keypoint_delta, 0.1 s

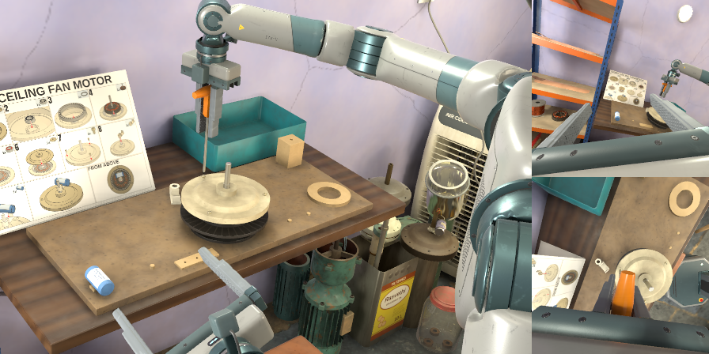R -62 699 1460, 1 100 0, 81 -1 -59, 23. L -74 612 774, -54 8 84, 74 -43 51, 128. Base. Camera 920, 5 48 87, 100 -10 0

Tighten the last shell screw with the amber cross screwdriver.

R500499500502500475492501527 L500500500 B500500500
